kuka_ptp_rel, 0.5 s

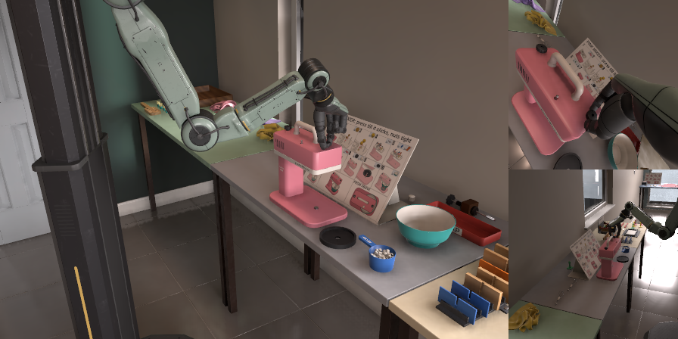R joints -7 16 103 26 -92 -39, 598 170 1071, -1 -1 -100, 59 80 -1, 9, tips 19 36 148, 21 76 150, 8 52 83, -13 49 74. Torso joints 833. Base. Camera 405 -1178 1549, -2 92 -39, 100 1 -3

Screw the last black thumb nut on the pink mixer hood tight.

PTP_REL {A1 -9.64, A2 -5.11, A3 7.21, A4 -27.80, A5 6.00, A6 41.79}
GRIP(9.2)
SET_thumb({thumb_x 0.0, thumb_y -3.7, thumb_z 1.1})
SET_index({index_x -0.7, index_y 3.8, index_z 0.4})
SET_middle({middle_x 0.1, middle_y 0.1, middle_z 1.3})
SET_ring({ring_x 0.0, ring_y 0.8, ring_z 1.8})
